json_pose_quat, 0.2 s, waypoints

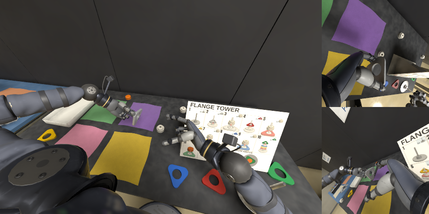R 346 143 256, -33 93 -18, 94 34 3, 96, tips 15 -12 123, 24 105 124, 6 106 125, -10 40 66, -21 39 60. L 388 347 188, 9 -95 -30, -50 -30 81, 88, tips 15 4 125, 23 -98 126, 6 -98 126, -10 -43 56, -22 -42 51. Base. Head 30 42. Camera 123 42 587, 64 37 -67, 50 -87 0
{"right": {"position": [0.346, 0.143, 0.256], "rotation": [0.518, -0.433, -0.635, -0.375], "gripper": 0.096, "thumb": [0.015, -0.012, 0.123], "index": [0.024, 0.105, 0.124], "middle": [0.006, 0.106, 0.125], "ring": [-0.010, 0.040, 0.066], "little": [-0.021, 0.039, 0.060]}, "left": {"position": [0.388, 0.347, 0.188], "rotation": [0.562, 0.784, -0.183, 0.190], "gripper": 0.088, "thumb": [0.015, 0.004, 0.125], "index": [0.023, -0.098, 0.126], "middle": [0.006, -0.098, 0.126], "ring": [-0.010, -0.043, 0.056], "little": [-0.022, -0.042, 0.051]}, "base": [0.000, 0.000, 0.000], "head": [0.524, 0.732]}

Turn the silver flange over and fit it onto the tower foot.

{"right": {"position": [0.345, 0.169, 0.247], "rotation": [0.553, -0.425, -0.594, -0.401], "index": [0.024, 0.106, 0.124]}, "left": {"position": [0.379, 0.336, 0.194], "rotation": [0.590, 0.765, -0.167, 0.197], "gripper": 0.073, "thumb": [0.016, -0.025, 0.127], "index": [0.023, -0.083, 0.128], "middle": [0.005, -0.082, 0.126]}}
